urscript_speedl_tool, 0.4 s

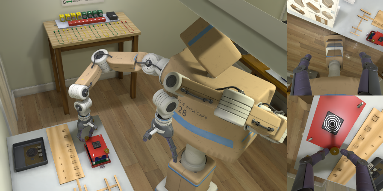R -246 1180 1097, 0 100 0, -67 0 -75, 30, tips 0 -24 147, 0 22 147. L 105 862 756, 0 100 0, -74 0 67, 126, tips 0 75 146, 0 -74 147. Base. Camera 2095, 3 62 78, 100 -5 0

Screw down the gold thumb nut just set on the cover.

speedl(in_tool([-0.001, 0.000, 0.001, -0.01, 0.00, -1.88]), a=5) # right
rq_move(193) # right
set_thumb([0.000, 0.000, 0.000]) # right
set_index([0.000, 0.002, 0.000]) # right
speedl(in_tool([-0.001, 0.000, 0.000, 0.00, 0.00, 0.00]), a=5) # left
rq_move(0) # left
set_thumb([0.000, 0.000, 0.000]) # left
set_index([0.000, 0.000, 0.000]) # left
set_base([0.000, 0.000, 0.000])
